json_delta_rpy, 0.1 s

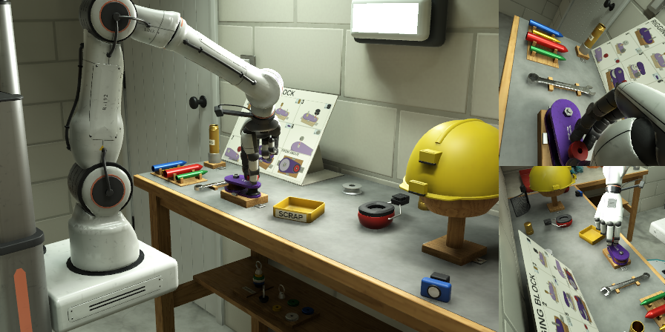R 532 27 84, 1 -1 -100, 60 80 0, 21, tips 21 46 176, 33 88 178, 9 89 177, -14 61 79, -31 59 72. Base. Camera -511 -1127 533, 64 72 -26, 74 -67 -1

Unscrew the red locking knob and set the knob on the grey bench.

{"arm": {"rotation": {"roll": 0.1, "pitch": -0.1, "yaw": 10.4}, "grip": 0.04}}
